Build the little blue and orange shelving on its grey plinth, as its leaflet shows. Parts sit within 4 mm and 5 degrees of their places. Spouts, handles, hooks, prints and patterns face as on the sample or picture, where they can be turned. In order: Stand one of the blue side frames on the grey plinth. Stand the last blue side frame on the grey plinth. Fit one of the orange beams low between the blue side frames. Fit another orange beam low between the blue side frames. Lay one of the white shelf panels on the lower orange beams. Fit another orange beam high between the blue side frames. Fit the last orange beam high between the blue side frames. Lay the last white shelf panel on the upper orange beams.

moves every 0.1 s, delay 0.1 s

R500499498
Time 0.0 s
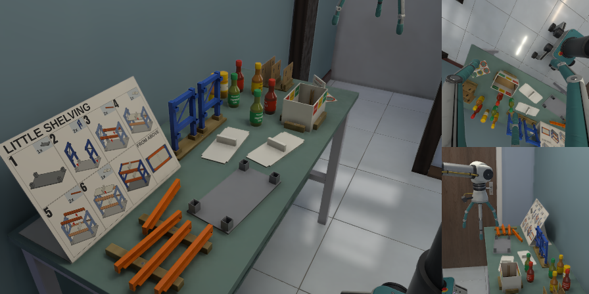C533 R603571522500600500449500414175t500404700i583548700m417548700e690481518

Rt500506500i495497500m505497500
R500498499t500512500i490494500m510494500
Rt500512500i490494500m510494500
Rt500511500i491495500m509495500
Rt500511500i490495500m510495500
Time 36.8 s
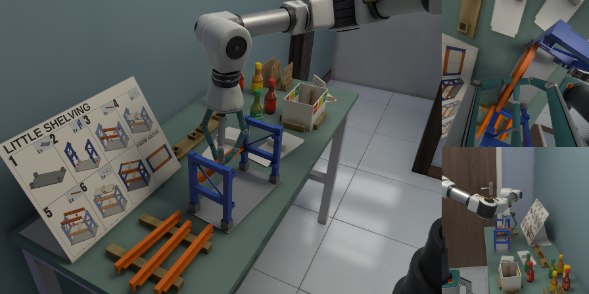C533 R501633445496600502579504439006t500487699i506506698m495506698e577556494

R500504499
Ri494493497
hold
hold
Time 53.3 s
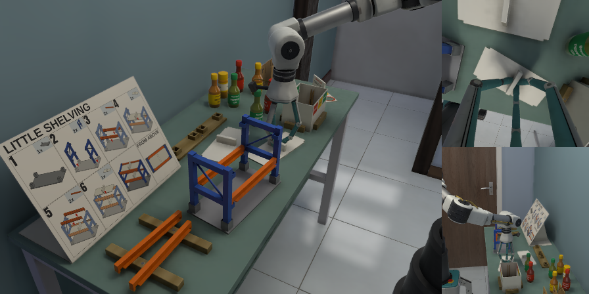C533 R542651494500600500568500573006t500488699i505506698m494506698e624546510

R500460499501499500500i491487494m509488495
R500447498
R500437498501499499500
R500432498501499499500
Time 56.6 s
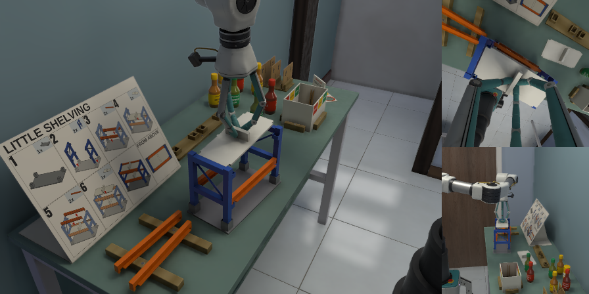C533 R510610439505600506558492581005t500487699i504505698m495505698e570536496

R499519499499501499500
R500521500496501498500
R500523502493501497500
R501526504492501496500
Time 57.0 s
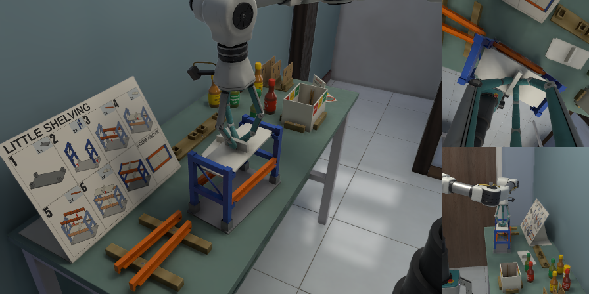C533 R510617439507600504559493581005t500487699i504505698m495505697e570539495

R502528503492500497500
R501526502494500498500
R500522500
R499515499499500501500i489487494m510490495
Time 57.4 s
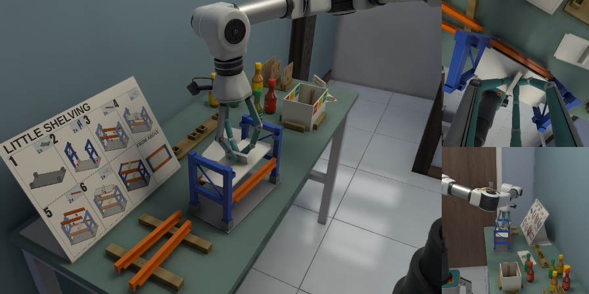C533 R510627440511599495559498581005t500487699i504505698m495505697e574547496

R498509498500500503500
R499506498501500506500
R502506498502500509500i487490494m511492495
R504507498502500509500
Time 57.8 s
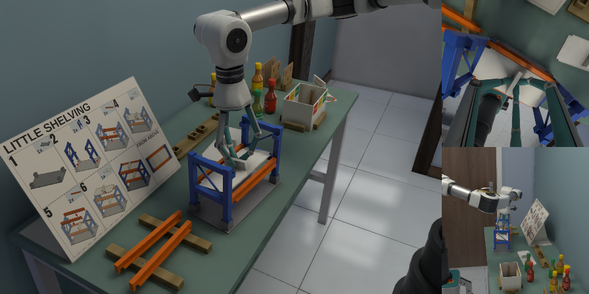C533 R509630440507600495559500581005t500487699i504505698m495505697e575548496

R505507498501500507500
R504506499501500505500
R503503499500500502500
hold
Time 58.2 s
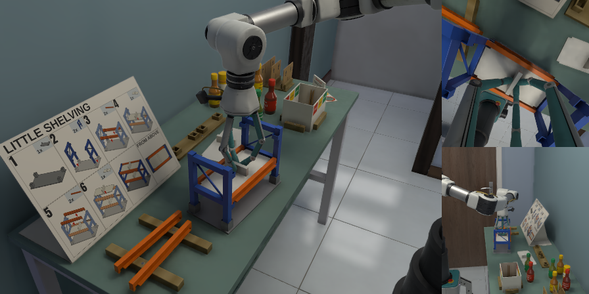C533 R510633440498600496559504581005t500487699i504505698m495505698e579549498

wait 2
R500499499t500511497i491492496m509493496
Rt500504499i497497499m503498499
R500498499t500499500i501500500m499500500
Rt500499500i501501500m499501500
Rt500498500i502501500m498501500
Rt500498500i502501500m498501500
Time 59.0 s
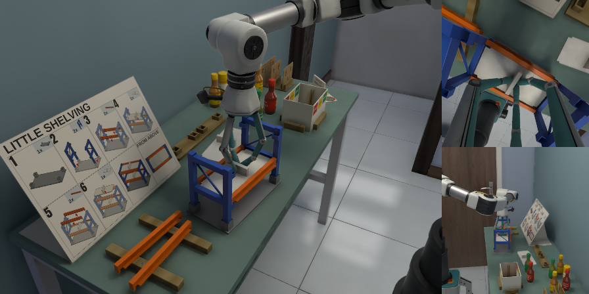C533 R510633440499600496559504581010t500485699i506507698m493507698e580549498

Rt500495499i507503500m494503500
Rt500493500i511504501m490504501
Rt500495500i510503501m491503501
Rm494502501
R500498498t500501500m498500501
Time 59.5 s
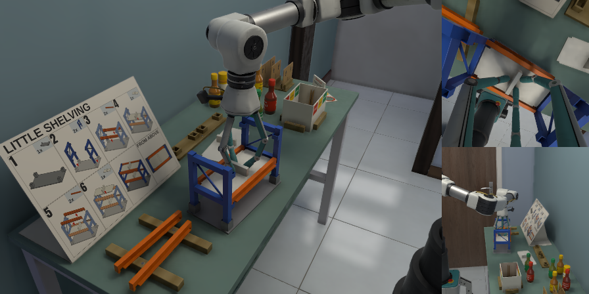C533 R510633440499600496559504581029t500478699i517511699m483511699e580549498

R500489498501499500500
R500478499501497500500
R500461499500493500500
R500448499500490500500
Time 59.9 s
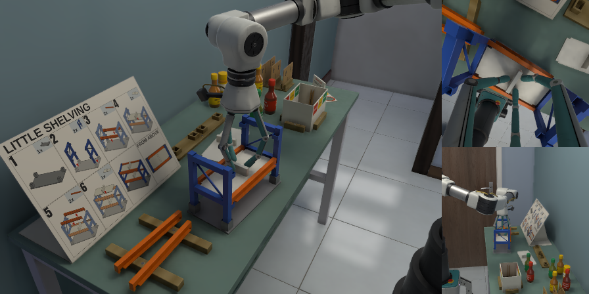C533 R510628440499600497557503582029t500479699i518511699m482511700e579546499

R500438499500488500500e498468506
R500434498501486500500
R498433498501485500500
R495437498501484499500
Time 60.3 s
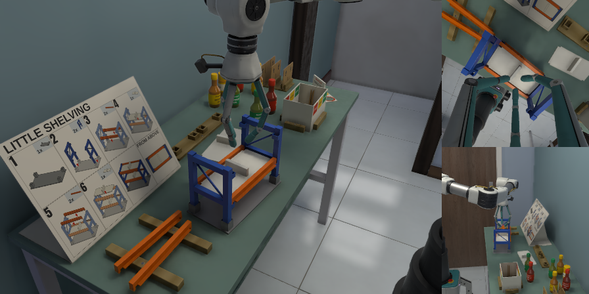C533 R510611440499600497547504588029t500479699i518511699m482511700e578538500

R487451497501481499500
R477467496501479499500
R467489495501477500500
R459506495501477500500
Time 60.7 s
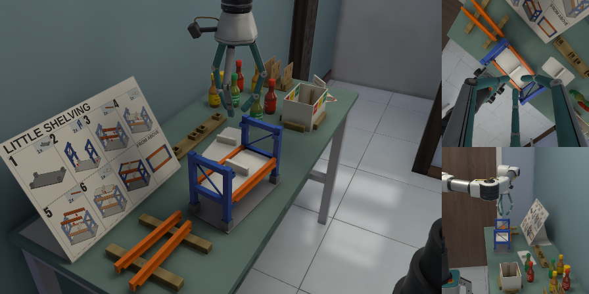C533 R506593440500600498527502596029t500479699i518511699m482511700e573529498

R454521495501477500500
R452530494501477500500
R452534492501476501500
R454535488501476501500
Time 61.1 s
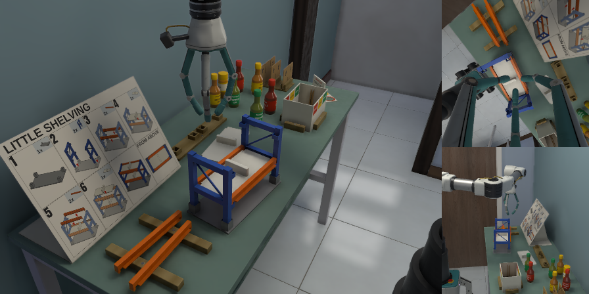C533 R492598438501600498500502600029t500479699i518511699m482511700e563531491

R459535483501476501500
R464536478501476502500
R469535472501476502500
R473535467501476502500
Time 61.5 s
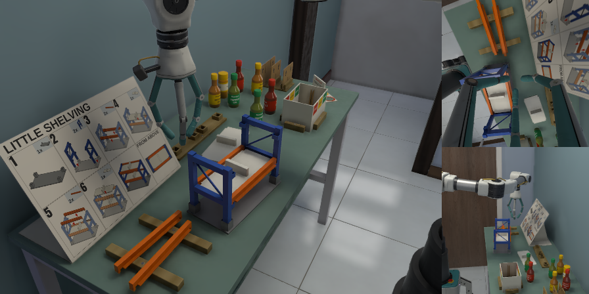C533 R475612433501600499469501595029t500479699i518511699m482511700e550537477

R478535460501476501500
R482535455501476502500
R486536452501476502500
R488535450501477502500
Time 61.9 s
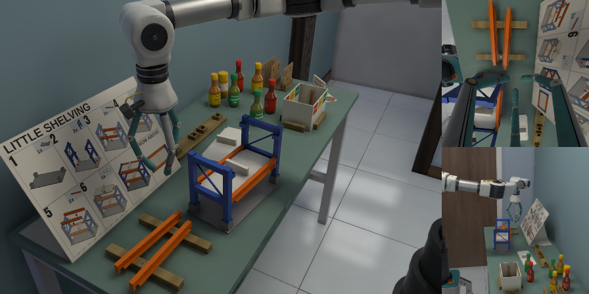C533 R468625420500600500443500582029t500479699i518511699m482511700e542543465

R489534451501477501500
R490532454501479501500
R493527464500483501500
R495523475500488501500
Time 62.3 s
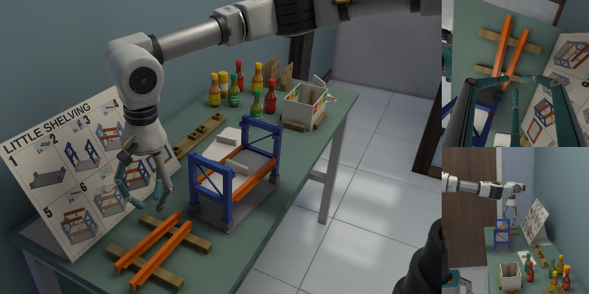C533 R464636404499600501424499565029t500479699i518511699m482511700e536548451

R498514487500493501500
hold
hold
hold
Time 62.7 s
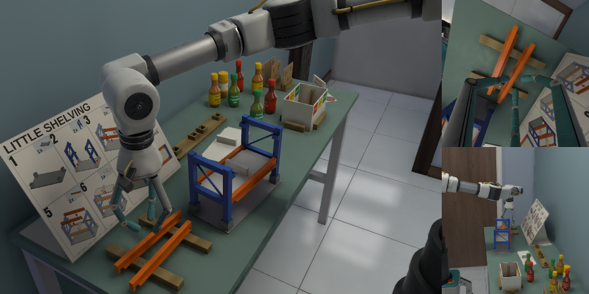C533 R462641400499600501419498558029t500479699i518511699m482511700e536550448

hold
R500507499499500499500
R499515498t500502500i498498500m503498500
R499520498499499498500t500504500i496497500m504497500
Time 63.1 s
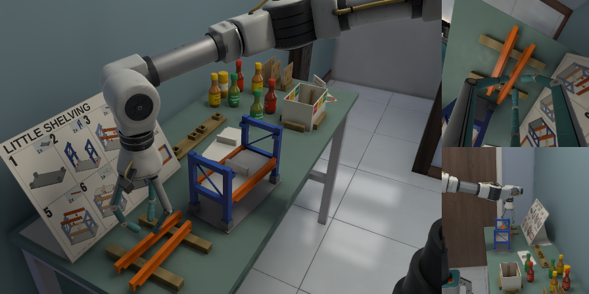C533 R462643399499600500419499558028t500479699i518510699m482510700e536552447

R500519498t500504500m504497500
R501512499t500504500i496498500m505497500
Rt500504500i496498500m505498500
Rt500504500i496498500m505498500
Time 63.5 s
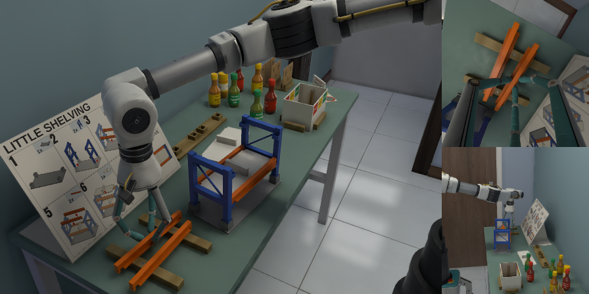C533 R462648399500600500418500558017t500484699i513508699m488507700e536554445

Rt500500501i496498500m504498500
Ri500499500m501499500
Rt500505498i496497498m505496497
Rt500510496i491494495m510493495
Rt500510496i489493495m511493495
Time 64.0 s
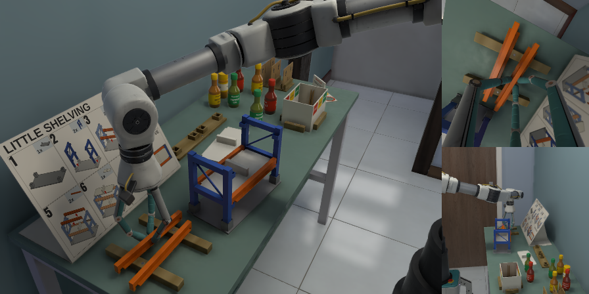C533 R462649399500600500418500558010t500486699i509506699m493506699e536554445

R500499499t500509497i492493497
Rt500510497i494494498m506492497
Ri495494498
Rt500509497
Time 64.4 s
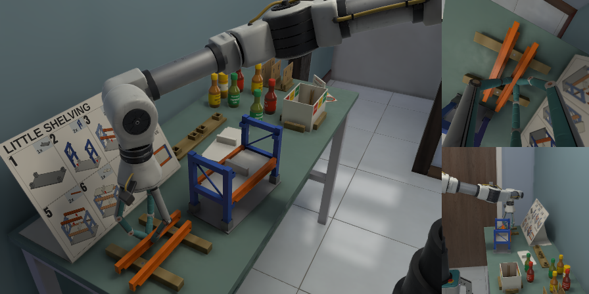C533 R462649399500600500418500558006t500486699i506505698m495505698e536554445

R501493499
R501483499
R500469505500501500500
R500456515i495493497m505491497
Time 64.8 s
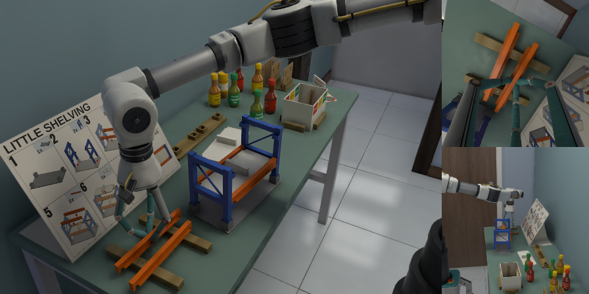C533 R462646399500600500418500557006t500486699i506505698m495505698e536552447

R500452530500501499500
R501456545500501498500
R503463556501501497500i493495497m508494496
R504466562501501497500
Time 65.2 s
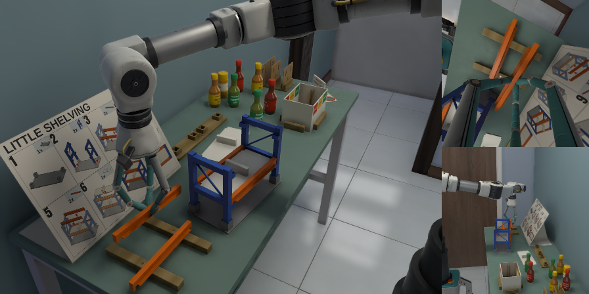C533 R462633408501600500419501558006t500486699i506505698m495504698e537546454

R510466561
R519465558500501498500
R530465551500502497500
R541465543
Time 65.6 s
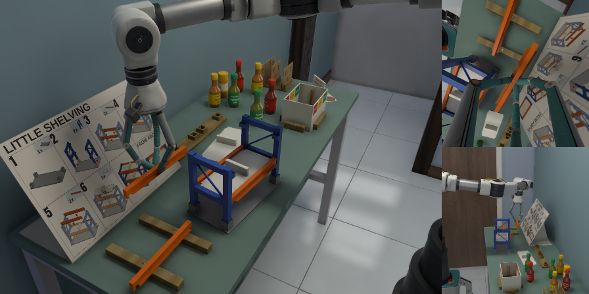C533 R467620431504600500420503559006t500486699i506505698m496505698e546538472

R550466533501502497500
R557467525
R558469519501501497500
R554472515
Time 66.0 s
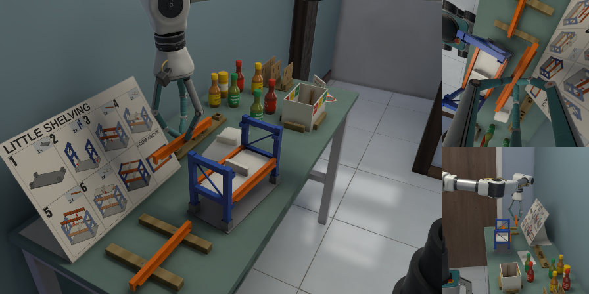C533 R484609443506600501421504561006t500486699i506505698m496505698e559532488

R545480510500501497500
R532490507
R519498503
hold
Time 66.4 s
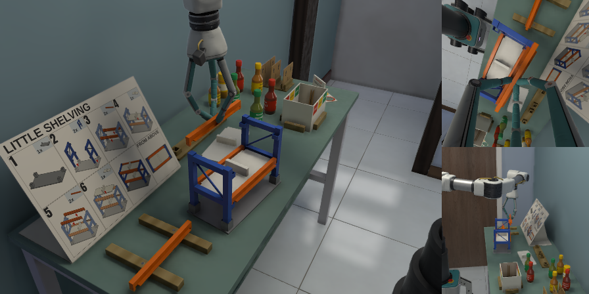C533 R498603447508600501422505562006t500486699i506505698m496505698e568531495

hold
Ri493494497m507493497
hold
hold
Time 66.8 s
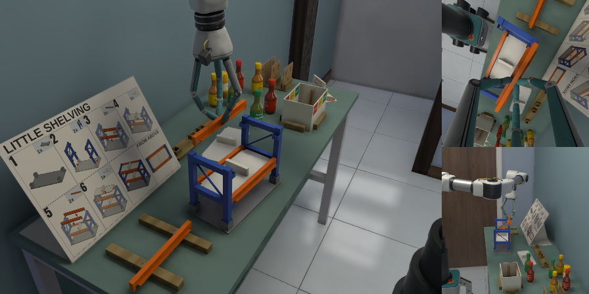C533 R499604447508600501422506562006t500486699i506505698m496505698e568531495

R501504499501500501500
R501508499502499502500
R501512499
R501511499
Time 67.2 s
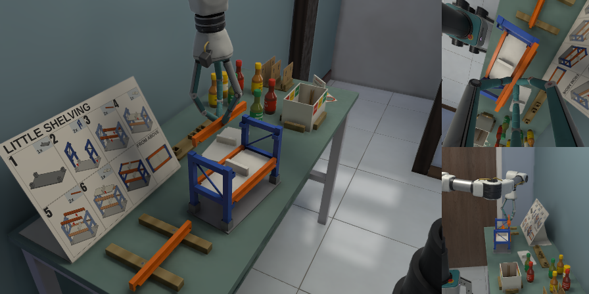C533 R500606447507600502421505561006t500486699i505505698m495505698e568532495

R500508498
R500504498500500501500
R500504498498500502500
R501505500496500503500
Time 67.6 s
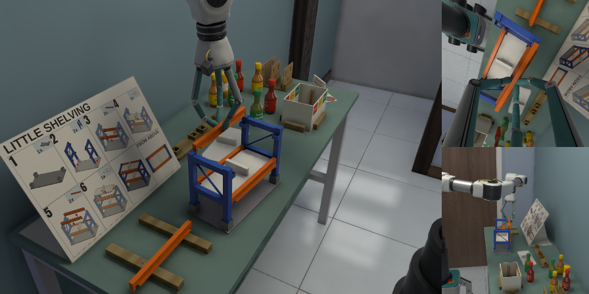C533 R499608447507600502421504561006t500486699i505505698m495505698e568533495

R502506501496500503500
R502507501497500503500
R501507500
R501508499
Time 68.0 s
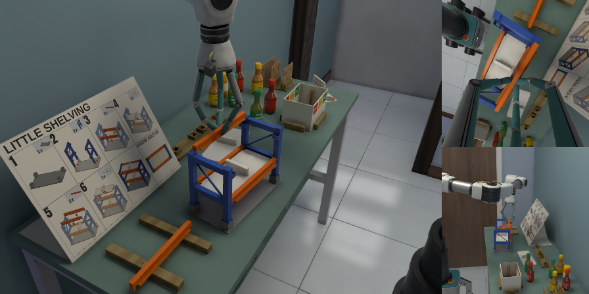C533 R500611447503600498421504561006t500486699i505505698m495505698e572535497

R500508499
R500507499m507492496
R500504499
hold
